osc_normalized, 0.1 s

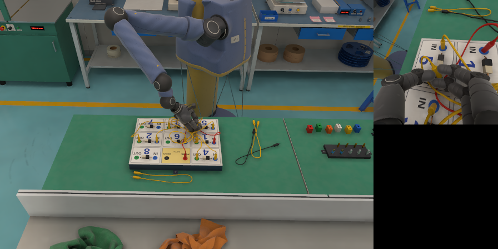R 381 -639 65, 29 56 -77, 77 -62 -16, 0, tips 0 -12 159, 15 12 161, -15 2 156. Base. Camera 1166 -1551 1194, -50 53 -68, 71 70 2

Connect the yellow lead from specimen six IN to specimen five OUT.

[-0.008, -0.011, 0.010, 0.000, 0.000, 0.000, 1.00, 0.000, 0.000, 0.000, 0.000, 0.000, 0.000, 0.000, 0.000, 0.000, 0.000, 0.000, 0.000]
